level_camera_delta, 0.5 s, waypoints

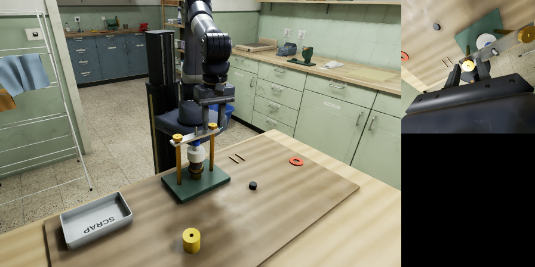R 41 333 666, 0 100 0, -93 -1 -37, 38. Base. Camera 1360, 0 48 88, 100 -1 0

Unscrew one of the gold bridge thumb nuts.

R499500500500500500479 B500500500
